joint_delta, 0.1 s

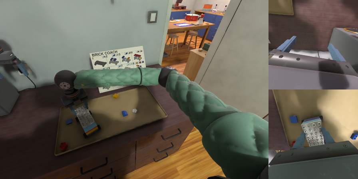R joints 75 10 -83 107 -104 97 68, 597 198 101, 1 1 -100, 45 -89 0, 57. L joints 80 66 -67 96 -93 104 -151, 774 520 262, 0 0 -100, 0 100 0, 110. Torso joints 641. Camera 143 -12 608, 73 -16 -66, -21 -98 1

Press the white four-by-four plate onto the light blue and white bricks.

R492501492496494493496490 L501499500498500501499500 T499
